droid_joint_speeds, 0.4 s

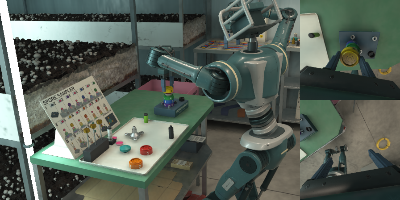R joints -10 126 35 105 -49 99 -147, 354 -326 1207, 0 0 -100, 0 -100 0, 110. L joints 109 19 -108 82 -71 82 62, 506 70 1014, 0 0 -100, 6 -100 0, 57. Torso joints 393. Base. Camera -866 1485 1653, 69 -64 -34, -69 -72 -6

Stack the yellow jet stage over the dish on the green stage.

[0.00, 0.00, 0.00, 0.00, 0.00, 0.00, 0.00, 0.00, -0.02, -0.07, 0.01, -0.10, 0.02, 0.01, 0.05, 0.51, 0.000, 0.000, 0.000, 0.000]
